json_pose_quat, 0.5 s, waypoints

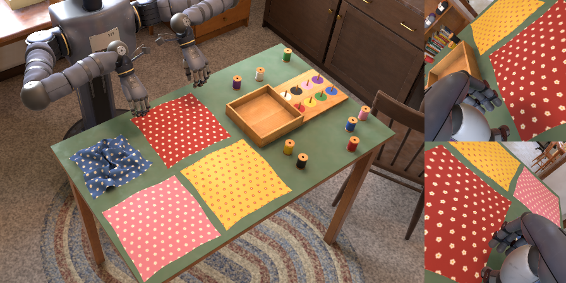R 443 -34 76, 0 0 -100, 100 1 0, 30, tips 15 25 124, 21 69 126, 4 69 125, -12 70 122, -27 72 109. L 437 197 91, 0 0 -100, -100 -1 0, 30, tips 15 -25 124, 21 -69 126, 4 -69 125, -12 -70 122, -28 -72 109. Base. Camera 1565 -580 1310, -52 41 -75, 58 81 4
{"right": {"position": [0.443, -0.034, 0.076], "rotation": [0.002, -0.705, -0.709, -0.001], "gripper": 0.030, "thumb": [0.015, 0.025, 0.124], "index": [0.021, 0.069, 0.126], "middle": [0.004, 0.069, 0.125], "ring": [-0.012, 0.070, 0.122], "little": [-0.027, 0.072, 0.109]}, "left": {"position": [0.437, 0.197, 0.091], "rotation": [0.002, -0.711, 0.703, 0.001], "gripper": 0.030, "thumb": [0.015, -0.025, 0.124], "index": [0.021, -0.069, 0.126], "middle": [0.004, -0.069, 0.125], "ring": [-0.012, -0.070, 0.122], "little": [-0.028, -0.072, 0.109]}, "base": [0.000, 0.000, 0.000]}

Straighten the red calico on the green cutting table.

{"right": {"position": [0.434, -0.035, 0.033], "rotation": [0.002, -0.705, -0.710, 0.000], "thumb": [0.015, 0.024, 0.124], "index": [0.021, 0.070, 0.125]}, "left": {"position": [0.437, 0.186, 0.035], "rotation": [0.002, -0.711, 0.703, 0.000], "gripper": 0.029, "little": [-0.027, -0.072, 0.109]}}
